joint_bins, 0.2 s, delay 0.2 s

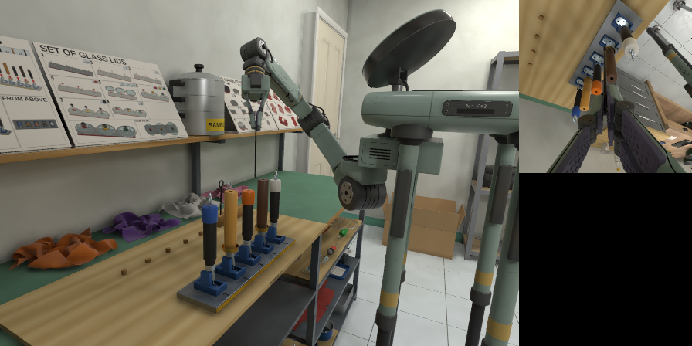R joints 43 120 -49 91 -30 107 138, 516 167 390, -26 36 -89, -84 -55 2, 3. Torso joints 620. Base. Camera 51 986 427, 47 -86 -19, -87 -48 3

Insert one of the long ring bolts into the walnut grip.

117 134 127 124 132 128 127 1 128 128 128 128
